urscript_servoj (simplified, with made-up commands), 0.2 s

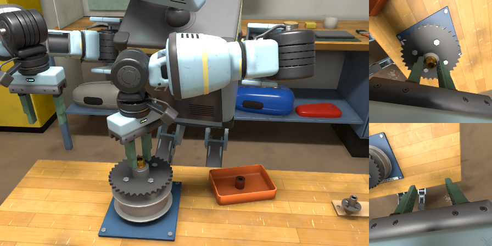R joints 137 49 -83 109 105 -104 53, 473 -236 992, 0 0 -100, 16 -99 0, 62. L joints 141 12 -99 89 -72 85 136, 497 -1 931, -1 0 -100, 87 -50 0, 30. Torso joints 322. Base. Camera 1024 226 1344, -85 -20 -49, -23 97 0
right: servoj([2.3927, 0.8597, -1.4424, 1.8984, 1.8407, -1.8144, 0.9273])
right: rq_move(112)
left: servoj([2.4624, 0.2018, -1.7284, 1.5616, -1.2481, 1.4875, 2.3669])
left: rq_move(186)
set_torso([0.322])
set_base([0.000, 0.000, 0.0000])

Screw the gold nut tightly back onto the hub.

left: servoj([2.4616, 0.2021, -1.7272, 1.5617, -1.2490, 1.4884, 2.3584])
left: rq_move(255)
